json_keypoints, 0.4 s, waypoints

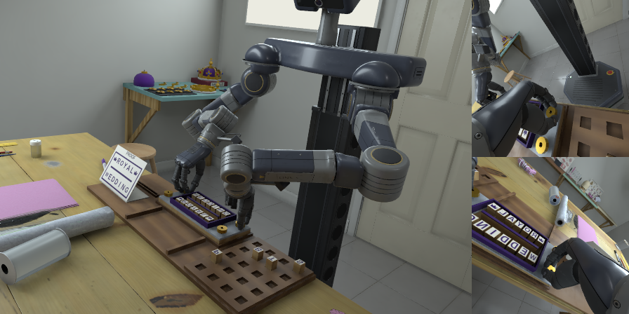R 402 -136 51, 7 1 -100, 100 -1 7, 5, tips 21 39 123, 22 54 123, 6 64 125, -10 43 56, -22 42 51. L 403 104 51, -5 -5 -100, 78 62 -7, 15, tips 14 -33 123, 24 -61 124, 6 -66 126, -10 -43 56, -22 -42 51. Base. Camera 1062 741 530, -66 -68 -32, -74 66 10
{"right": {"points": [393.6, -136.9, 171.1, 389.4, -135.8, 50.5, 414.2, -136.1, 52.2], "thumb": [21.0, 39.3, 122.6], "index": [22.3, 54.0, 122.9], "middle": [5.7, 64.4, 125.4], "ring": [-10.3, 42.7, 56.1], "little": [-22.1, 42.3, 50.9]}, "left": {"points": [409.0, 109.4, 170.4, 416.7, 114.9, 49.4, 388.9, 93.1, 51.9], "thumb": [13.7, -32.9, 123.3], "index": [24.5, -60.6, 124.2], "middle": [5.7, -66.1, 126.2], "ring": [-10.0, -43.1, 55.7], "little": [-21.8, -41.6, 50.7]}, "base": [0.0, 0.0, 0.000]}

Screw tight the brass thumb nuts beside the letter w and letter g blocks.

{"right": {"points": [393.0, -140.0, 170.2, 390.7, -139.7, 49.8, 410.7, -140.1, 51.1], "thumb": [13.0, 54.3, 115.6], "index": [22.3, 53.0, 121.9], "middle": [5.1, 43.6, 115.5], "ring": [-10.5, 43.0, 56.0], "little": [-21.7, 42.3, 50.8]}, "left": {"points": [409.8, 108.7, 170.9, 412.7, 110.4, 50.6, 394.7, 100.8, 51.7], "thumb": [10.2, -54.3, 114.6], "index": [21.5, -51.6, 121.2], "middle": [5.8, -46.8, 118.5], "ring": [-10.3, -42.5, 55.9], "little": [-21.1, -40.8, 51.3]}, "base": [-0.1, 0.1, 0.000]}
